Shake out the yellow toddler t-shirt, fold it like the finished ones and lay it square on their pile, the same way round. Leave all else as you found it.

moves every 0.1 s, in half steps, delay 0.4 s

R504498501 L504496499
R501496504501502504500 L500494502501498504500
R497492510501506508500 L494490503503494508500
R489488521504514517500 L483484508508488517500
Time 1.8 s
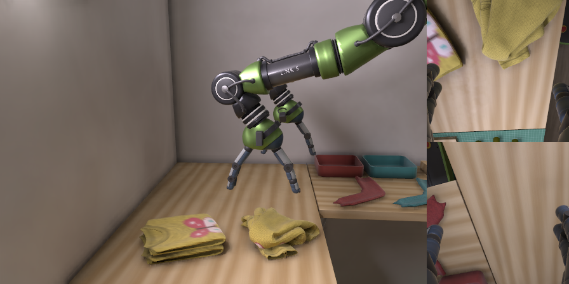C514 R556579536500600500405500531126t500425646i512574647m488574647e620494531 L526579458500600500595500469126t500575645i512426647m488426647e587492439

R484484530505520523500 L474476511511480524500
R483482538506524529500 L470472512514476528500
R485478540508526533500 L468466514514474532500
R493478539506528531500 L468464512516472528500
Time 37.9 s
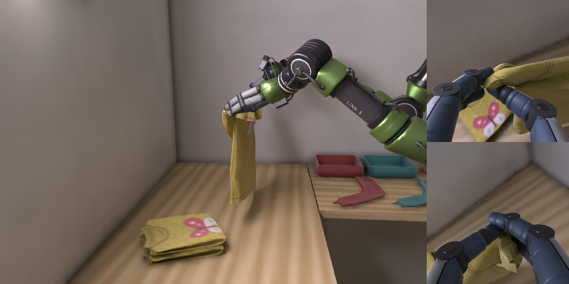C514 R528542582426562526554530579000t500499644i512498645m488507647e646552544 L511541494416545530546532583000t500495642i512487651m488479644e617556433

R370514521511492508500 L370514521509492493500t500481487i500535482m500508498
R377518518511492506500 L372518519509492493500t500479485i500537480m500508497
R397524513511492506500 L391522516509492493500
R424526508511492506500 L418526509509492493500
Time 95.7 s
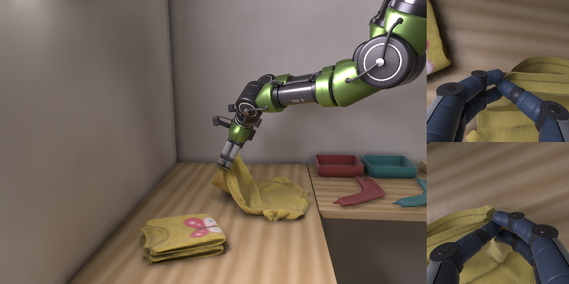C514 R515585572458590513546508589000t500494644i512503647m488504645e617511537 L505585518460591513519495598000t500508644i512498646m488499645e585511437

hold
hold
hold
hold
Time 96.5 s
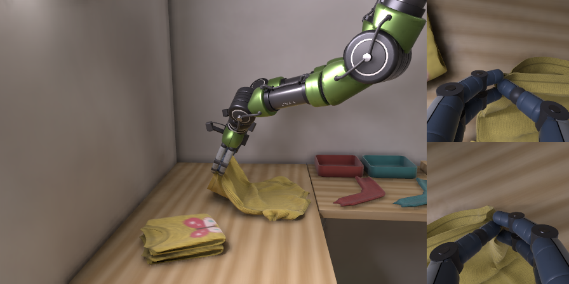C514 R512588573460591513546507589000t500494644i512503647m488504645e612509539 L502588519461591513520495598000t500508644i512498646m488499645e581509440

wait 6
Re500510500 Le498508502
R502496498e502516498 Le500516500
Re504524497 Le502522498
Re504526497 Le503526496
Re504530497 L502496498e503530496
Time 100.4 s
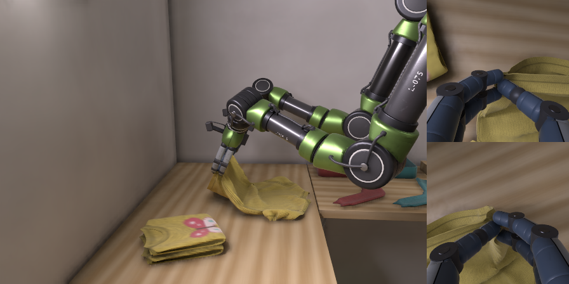C514 R512588573460591513546507589000t500494644i512503647m488504645e614562538 L502588519461591512520495598000t500508644i512498646m488499645e582561439

R502500498e489528507 Le489528509
Re491524507 Le491524507
hold
Re491516505 Le493516505
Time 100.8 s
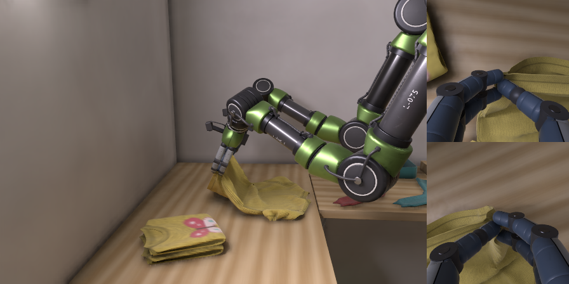C514 R512588573460591513546507589000t500494644i512503647m488504645e612570539 L502588519461591512520495598000t500508644i512498646m488499645e580569441

hold
hold
hold
hold
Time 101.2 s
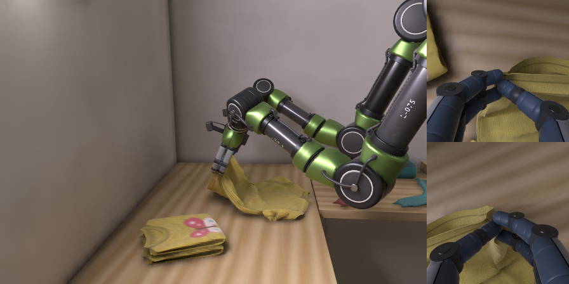C514 R512588573460591513546507589000t500494644i512503647m488504645e611574540 L502588519461591512520495598000t500508644i512498646m488499645e579573442

R500502498 L500500498
R492508499500500498500 L492508499500500498500
R484518500499498496500 L484518500499500496500
R469530502499496492500 L470530500497500492500
R459540503498496488500 L459540503495500489500
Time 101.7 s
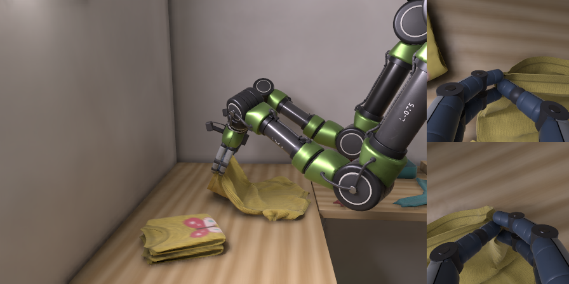C514 R512588573460591513546507589000t500494644i512503647m488504645e610575541 L502588519461591512520495598000t500508644i512498646m488499645e579574442

R453546504498496486500 L453546504496498487500
R453548504498494484500 L453548504494498487500
R455546502500494484500 L455546502494498487500
R459542503500494484500 L459544503494498487500
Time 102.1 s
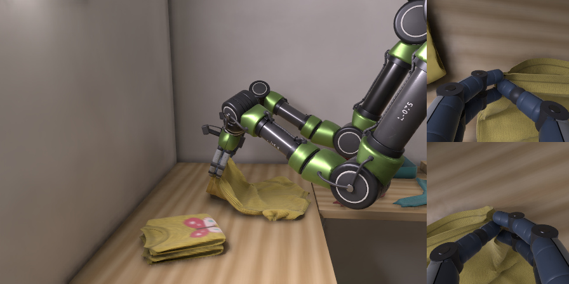C514 R508592573463592512545506589000t500494644i512503647m488504645e606573542 L498592519464593511520496598000t500508644i512498646m488499645e576573444

R464540501498494484500 L464542501494498485500
R466538501498494484500 L466540501494498485500
R470536500498494484500 L469538502496500487500
R472536500498494486500 L472536500496500487500
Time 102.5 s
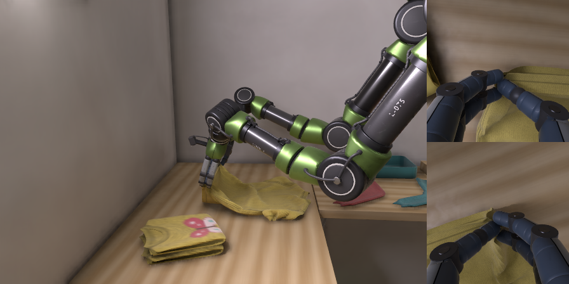C514 R502599574471595510543503590000t500494644i512503647m488504645e600570544 L491599520470595508519498598000t500508644i512498646m488499645e571570446

R474534499498494488500 L476534499498500488500
R478532499497492490500 L476532499498500488500
R480530499497492490500 L480532497498500488500
R482528500495492489500 L480528499498500488500
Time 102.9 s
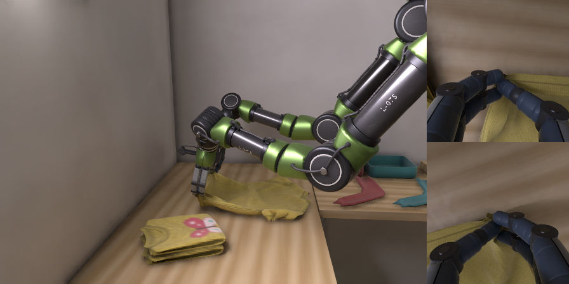C514 R496606574479597509540501592000t500494644i512503647m488504645e593565547 L486606520478597504518500598000t500508644i512498646m488499645e564566449

R484526500495492489500 L482528498498500488500
R486522498495492489500 L484524498498500488500
R490518497497494492500 L490520497499500490500
R494512497499494494500 L494514497499500492500
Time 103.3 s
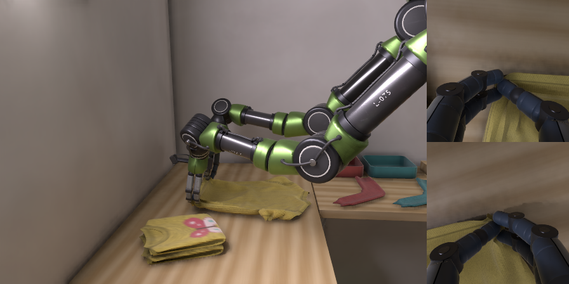C514 R493611574485599506536500593000t500494644i512503647m488504645e586559549 L482612520485599503518500598000t500508644i512498646m488499645e559561451

hold
hold
hold
R503500496
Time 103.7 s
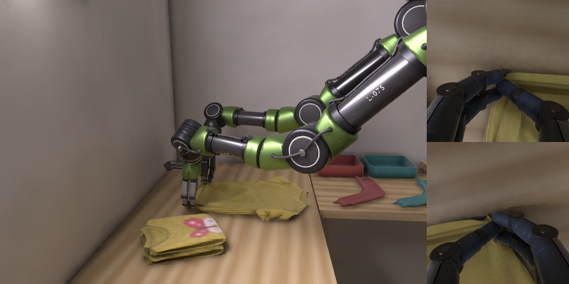C514 R490615574490599503532500595000t500495644i512503647m488504645e580553551 L480616520491600502518500598000t500508644i512498646m488499645e554557453

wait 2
R502498498
hold
R502500500t500521487i500482489m500486492 L501502496t500479488i500516491m500513492
R504502503t500503496i500500496m500502498 L501504494t500496496i500498497m500496498
